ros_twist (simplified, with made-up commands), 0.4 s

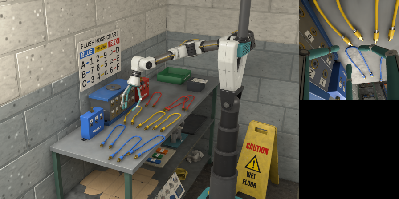R 610 147 103, 5 37 -93, -79 58 19, 57, tips 0 -35 200, 30 17 200, -30 17 200. Base. Camera -649 1847 1027, 50 -78 -38, -84 -54 1

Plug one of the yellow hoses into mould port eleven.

twist: {linear: {x: 0.016, y: 0.006, z: -0.046}, angular: {x: 0.04, y: -0.03, z: 0.24}}
gripper: {position: 0.057}
thumb: {thumb_x: 0.000, thumb_y: 0.000, thumb_z: 0.000}
index: {index_x: 0.000, index_y: 0.000, index_z: 0.000}
middle: {middle_x: 0.000, middle_y: 0.000, middle_z: 0.000}
cmd_vel: {linear: {x: 0.000, y: 0.000}, angular: {z: 0.000}}
